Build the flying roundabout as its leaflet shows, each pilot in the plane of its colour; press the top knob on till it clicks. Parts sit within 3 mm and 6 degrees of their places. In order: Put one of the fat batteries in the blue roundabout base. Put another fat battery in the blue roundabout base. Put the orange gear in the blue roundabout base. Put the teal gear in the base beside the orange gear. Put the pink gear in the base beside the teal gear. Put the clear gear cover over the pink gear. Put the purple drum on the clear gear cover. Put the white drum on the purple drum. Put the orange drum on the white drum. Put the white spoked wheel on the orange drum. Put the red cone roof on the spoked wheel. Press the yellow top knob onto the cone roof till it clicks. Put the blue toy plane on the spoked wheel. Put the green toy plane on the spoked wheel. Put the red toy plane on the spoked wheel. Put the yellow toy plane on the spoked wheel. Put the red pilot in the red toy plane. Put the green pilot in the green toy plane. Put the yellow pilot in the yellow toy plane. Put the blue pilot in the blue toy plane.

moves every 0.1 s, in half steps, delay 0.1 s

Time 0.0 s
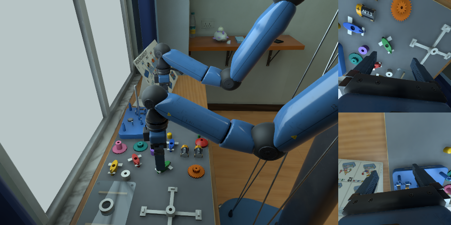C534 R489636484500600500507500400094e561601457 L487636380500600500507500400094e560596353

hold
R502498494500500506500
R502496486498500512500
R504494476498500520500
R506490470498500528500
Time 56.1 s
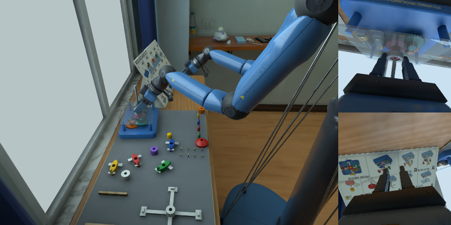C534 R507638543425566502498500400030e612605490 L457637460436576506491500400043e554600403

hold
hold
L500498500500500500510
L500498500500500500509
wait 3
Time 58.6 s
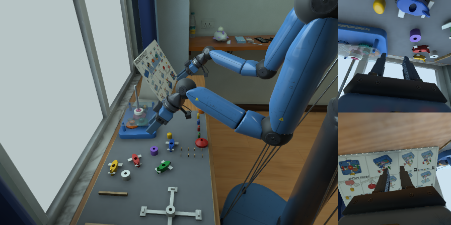C534 R507638543425566502498500400030e612605490 L476638418438578506491500400046e583609377

L508532458
L504526480
L502514494
L500504498498500498500
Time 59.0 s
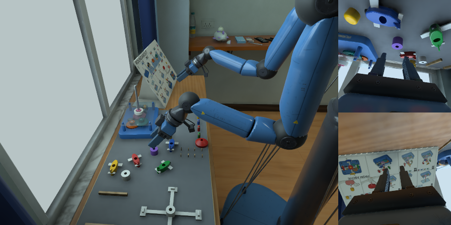C534 R507638543425566502498500400030e612605490 L477644410438578506491500400046e587609375

hold
L500498500500500500500
L502502500
L502512498
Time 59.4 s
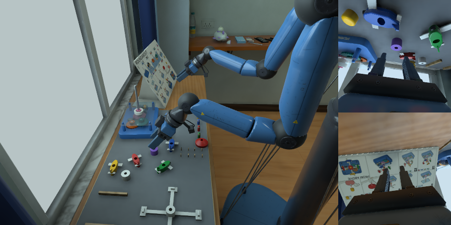C534 R507638543425566502498500400030e612605490 L477645410439579506491500400046e586609375

L500526498
L500534500
L500538500
L500534500
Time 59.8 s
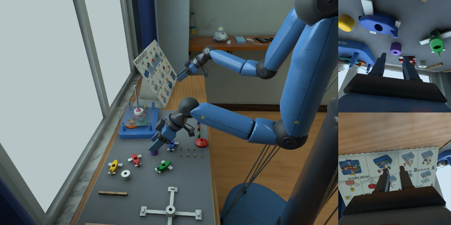C534 R507638543425566502498500400030e612605490 L477651410439579506491500400046e587609375

L500526500500500500460
L502514500500500500460
L502506500500500500460
L500502500500500500461
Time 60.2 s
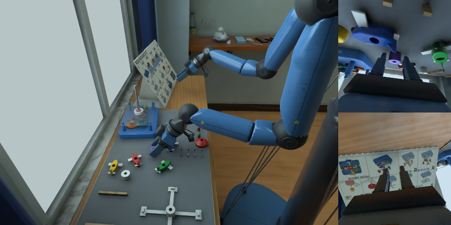C534 R507638543425566502498500400030e612605490 L477656410439579505491500400039e587609375

hold
hold
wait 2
L500480500
L498458504
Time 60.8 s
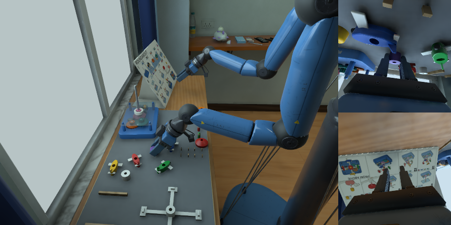C534 R507638543425566502498500400030e612605490 L478655410439579505491500400031e587609375

L492436518
L484420536
L478414550500498500500
L476418558
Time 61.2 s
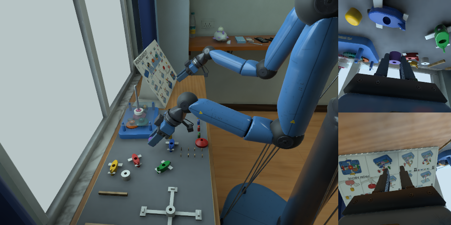C534 R507638543425566502498500400030e612605490 L476643414439579506491500400031e583609376

L474420562500500500500
L472420562
L474422564500502502500
L474424564
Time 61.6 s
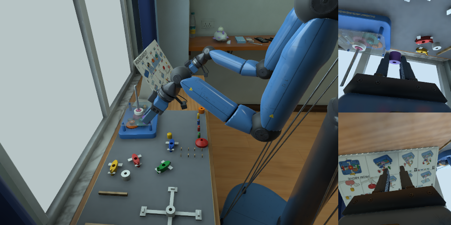C534 R507638543425566502498500400030e612605490 L470623429438578505491500400031e567607387

L474424566
L472426568
L470432572
L473440576
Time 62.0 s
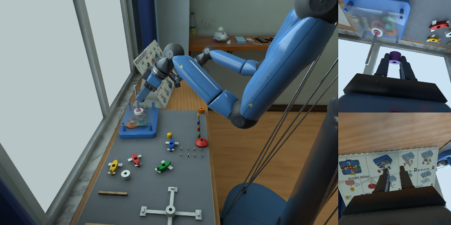C534 R507638543425566502498500400030e612605490 L465608442438578505491499400031e556603397

L474454572500500498500
L478470562
L486490542
L494506520
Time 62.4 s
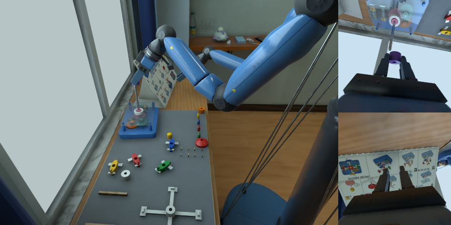C534 R507638543425566502498500400030e612605490 L459598457439579505491499400031e546594409

L498508506
hold
hold
hold
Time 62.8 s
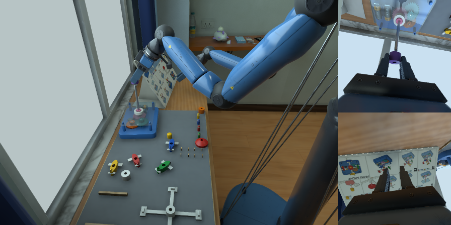C534 R507638543425566502498500400030e612605490 L458599460439579505491500400031e545593411

L500508500500500498500
L500516500
L500516500
L500514500
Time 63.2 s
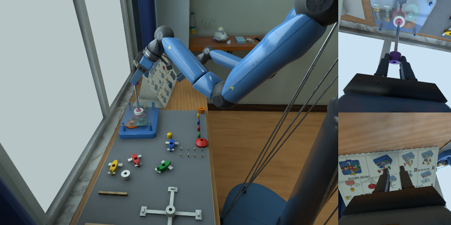C534 R507638543425566502498500400030e612605490 L458601460439579505491500400031e545594410

L500512500
L502508500
L502506498
hold
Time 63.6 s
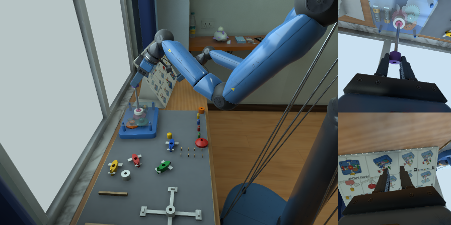C534 R507638543425566502498500400030e612605490 L458603460439579505491500400031e546594410

hold
hold
L502516500
L502538500
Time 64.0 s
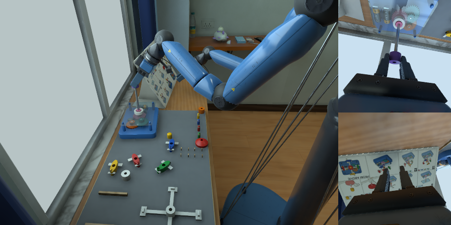C534 R507638543425566502498500400030e612605490 L458605460439579505491500400031e546595409

L502556500
L502568498
L502572498
L502572500
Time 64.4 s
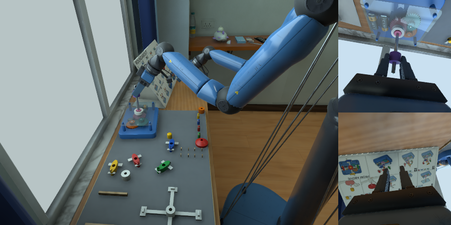C534 R507638543425566502498500400030e612605490 L458617460439579505491500400031e549597407

L502568500
L502560498
L502544498
L502528500500500500510
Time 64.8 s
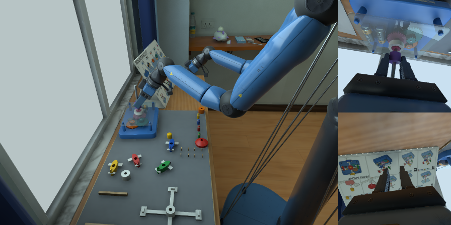C534 R507638543425566502498500400030e612605490 L458632460439579505491500400031e552599405

L502512500500500500509
hold
hold
hold
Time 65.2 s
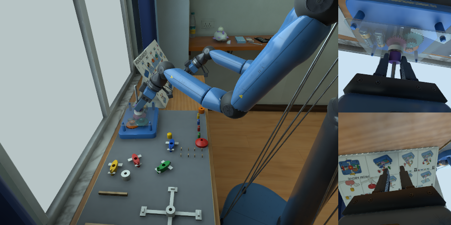C534 R507638543425566502498500400030e612605490 L458634460439579505491500400040e552599404

hold
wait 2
L500482498
L504464498
L514456494
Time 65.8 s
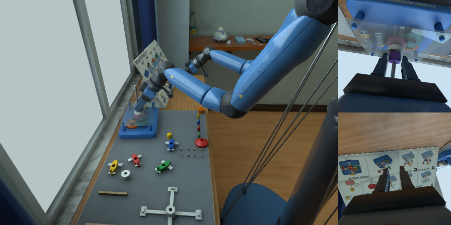C534 R507638543425566502498500400030e612605490 L458633460439579505491500400040e552599404

L528458486
L536474474
L538492458500500498506
L526506434
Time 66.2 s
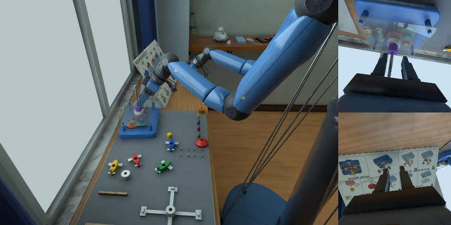C534 R507638543425566502498500400030e612605490 L464625456439579506491500400040e557602400

L509516412
L495522402
L487524400
L485524402
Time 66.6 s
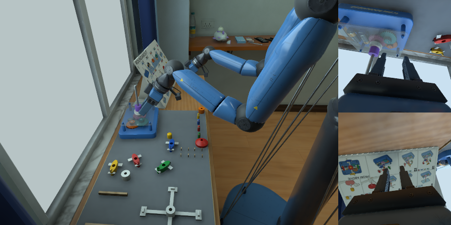C534 R507638543425566502498500400030e612605490 L465628437440580506491500400046e564606389

L485524402498498500500
L483524402
L481524402
L479520402500500502500
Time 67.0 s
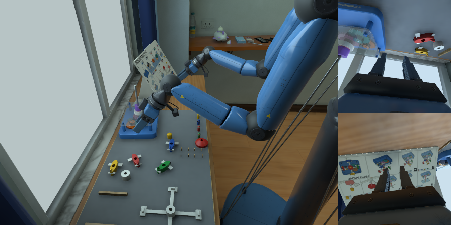C534 R507638543425566502498500400030e612605490 L462633418440580505491500400046e568607383

L479520402
L479520402
L479522404
L481524414500500502500
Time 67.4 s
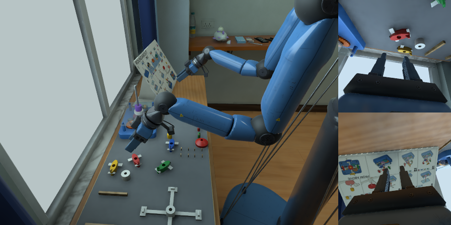C534 R507638543425566502498500400030e612605490 L457638393439579506491500400046e570608378

L484526426
L490524450
L496520474
L498510490
